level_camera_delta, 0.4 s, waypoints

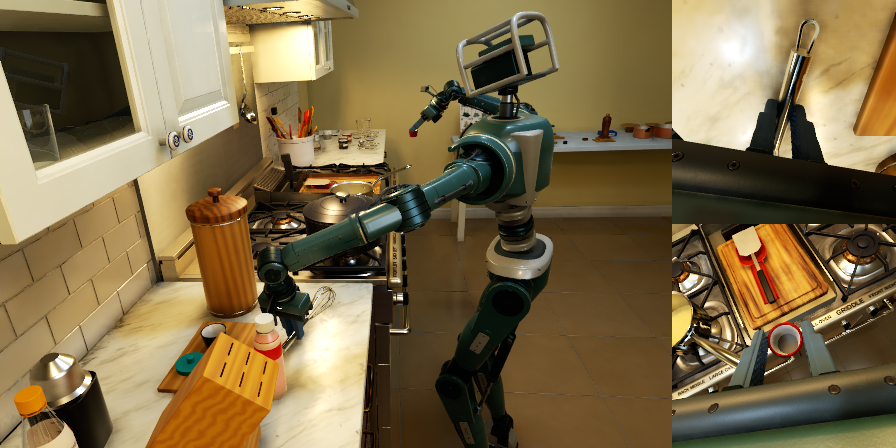R 297 347 1837, -65 70 29, 39 -1 92, 36. L -132 625 880, 12 97 23, -90 1 43, 16. Base. Camera 1565, -2 38 93, 100 6 0

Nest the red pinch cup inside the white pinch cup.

R500500500500500500495 L500502500500500500493 B500500500
